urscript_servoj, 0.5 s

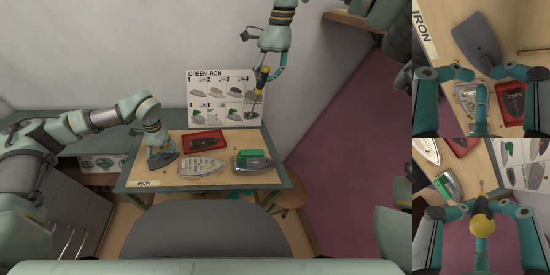R joints 124 21 -117 59 -96 117 -136, 594 -204 336, 0 0 -100, 61 -79 0, 25, tips 0 -20 144, 18 10 144, -17 10 144. L joints 78 41 -80 114 -137 118 58, 451 183 77, 0 0 -100, 90 45 0, 25, tips 0 24 131, 16 -10 129, -16 -9 129. Torso joints 387. Base. Camera 106 0 560, 67 0 -75, 0 -100 0
servoj([2.1565, 0.3728, -2.0479, 1.0212, -1.6806, 2.0468, -2.3717]) # right
rq_move(211) # right
set_thumb([0.000, -0.020, 0.144]) # right
set_index([0.018, 0.010, 0.144]) # right
set_middle([-0.017, 0.010, 0.144]) # right
servoj([1.3546, 0.7204, -1.3912, 1.9826, -2.3961, 2.0510, 1.0134]) # left
rq_move(209) # left
set_thumb([0.000, 0.024, 0.131]) # left
set_index([0.016, -0.010, 0.129]) # left
set_middle([-0.016, -0.009, 0.129]) # left
set_torso([0.387])
set_base([0.000, 0.000, 0.0000])

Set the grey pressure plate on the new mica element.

rq_move(238) # right
set_thumb([-0.001, 0.000, 0.133]) # right
set_index([-0.019, -0.005, 0.116]) # right
set_middle([0.021, -0.005, 0.115]) # right
servoj([1.3282, 0.7183, -1.3989, 1.9765, -2.4134, 2.0281, 1.0201]) # left
rq_move(182) # left
set_thumb([0.000, 0.029, 0.133]) # left
set_index([0.025, -0.014, 0.133]) # left
set_middle([-0.024, -0.014, 0.133]) # left
set_base([0.000, 0.000, 0.0003])
